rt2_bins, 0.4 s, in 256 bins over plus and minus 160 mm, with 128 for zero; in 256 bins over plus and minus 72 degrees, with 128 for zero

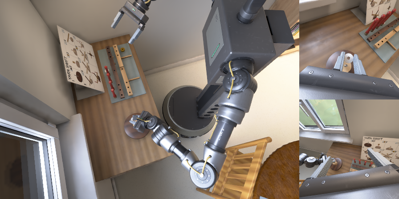R 558 25 518, 58 58 -57, 71 -71 0, 110. L 516 316 134, 61 -31 -72, -45 -89 0, 27. Base. Camera 434 588 1142, -1 -37 -93, -100 -3 2

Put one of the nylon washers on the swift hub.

0 128 128 128 128 128 128 0 114 136 125 128 128 128 255 128 128 128
